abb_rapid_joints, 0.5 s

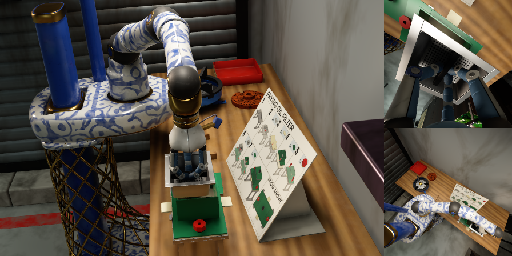R joints 57 59 -39 52 32 80 1, 234 -580 255, -1 4 -100, 3 -100 -4, 6, tips 0 -18 146, 3 5 145, -7 5 143. Torso joints 592. Base. Camera 212 -1577 939, 3 87 -49, 100 -7 -6
MoveAbsJ [57.4,58.8,-38.7,51.7,32.5,80.4,1.1], vmax, fine, tool0;
g_MoveTo 5.7;
Set_thumb [0.0,-17.8,146.2];
Set_index [3.4,4.7,144.9];
Set_middle [-7.5,4.8,142.9];
Set_torso [592.1];
Set_base [0.0,0.0,0.0];

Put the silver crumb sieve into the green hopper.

MoveAbsJ [52.1,56.8,-39.7,63.9,34.9,73.8,-1.3], vmax, fine, tool0;
g_MoveTo 0.0;
Set_thumb [0.0,-1.9,138.2];
Set_index [-10.6,-8.3,132.9];
Set_middle [5.1,-3.3,134.8];
Set_base [0.0,-0.1,0.0];
